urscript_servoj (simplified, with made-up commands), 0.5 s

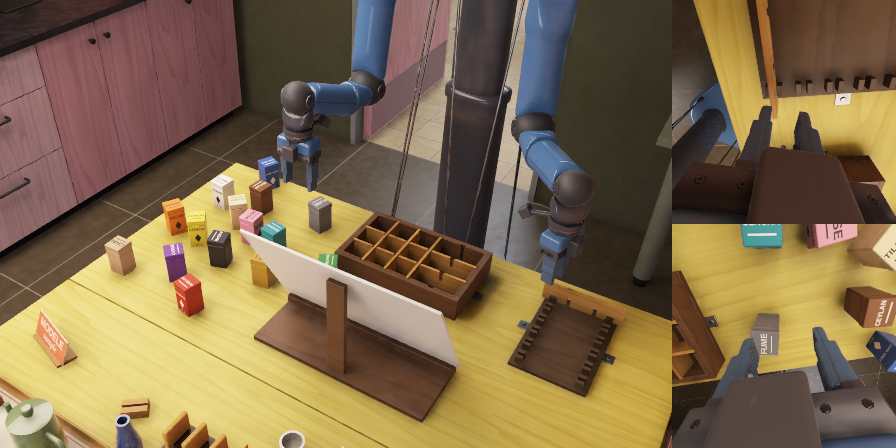R joints 1 2 112 0 -114 -1, 435 -220 149, 1 0 -100, 0 -100 0, 62. L joints 33 -2 106 0 -103 42, 365 402 89, 0 0 -100, 97 -26 0, 28. Torso joints 824. Base. Camera 1581 624 1074, -67 -43 -60, -54 84 0
right: servoj([0.0106, 0.0319, 1.9581, -0.0029, -1.9832, -0.0116])
right: rq_move(87)
left: servoj([0.5801, -0.0396, 1.8460, 0.0019, -1.8024, 0.7313])
left: rq_move(180)
set_torso([0.824])
set_base([0.000, 0.000, 0.0000])

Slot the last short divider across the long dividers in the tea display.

left: servoj([0.7147, 0.0210, 1.7687, -0.0077, -1.7843, 0.8487])
set_base([0.000, 0.000, -0.0001])
